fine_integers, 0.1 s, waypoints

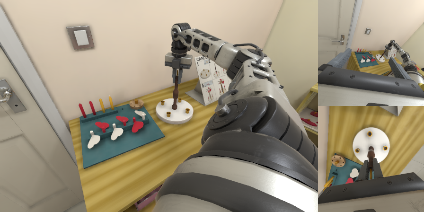R 341 -635 192, 1 -1 -100, -98 -19 0, 13. L 344 167 499, 45 -88 -17, -86 -48 20, 110. Base. Head -58 37. Camera 86 -72 492, 43 -68 -59, -84 -54 0
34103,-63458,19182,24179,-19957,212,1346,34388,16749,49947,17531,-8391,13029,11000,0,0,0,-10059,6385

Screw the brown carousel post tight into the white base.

34132,-63583,18402,20840,-23489,85,0,34510,16536,49908,17547,-8399,13017,11000,-13,-8,0,-9888,6352
